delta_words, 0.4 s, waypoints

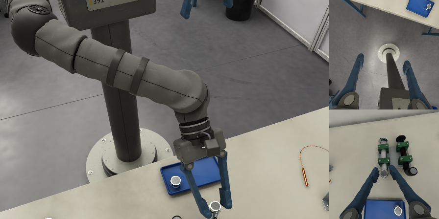R 108 596 286, 26 77 -58, -91 -1 -42, 33. L 116 387 761, 0 100 0, -89 0 -45, 124. Camera 698, 0 72 69, 100 0 0

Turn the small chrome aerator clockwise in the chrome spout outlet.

R up 2 away 1 ccw 36 tipright 1 L tipaway 0
